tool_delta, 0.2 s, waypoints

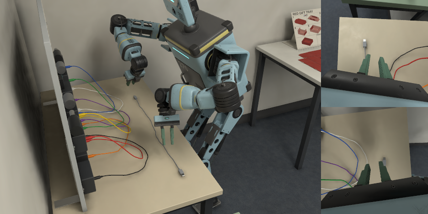R -201 874 1672, -32 82 47, 83 1 56, 26. L 10 886 1118, 5 82 -57, -100 -1 -9, 25. Base. Camera 1007, -1 53 85, 100 3 0

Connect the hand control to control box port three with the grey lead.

R472531550486500521500 L521458569516501478500 B500500500
